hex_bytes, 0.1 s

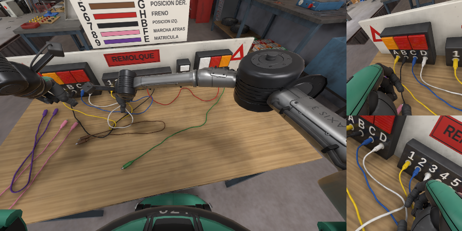R -228 410 368, -24 97 -8, -33 0 94, 13, tips 17 27 106, 18 67 108, 6 43 74, -10 40 66, -22 39 60. L -355 312 309, 16 97 19, 77 0 -64, 13, tips 17 -27 107, 17 -66 108, 6 -44 74, -10 -40 66, -21 -39 60. Base. Head 0 46. Camera 451, 0 79 61, 100 0 0

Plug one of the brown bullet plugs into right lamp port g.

800800800800800800DD0800800800800800800800800800800800800800800800800800800800800800DCD8008008008008008008008008008008008008008008007CB7FF801800800
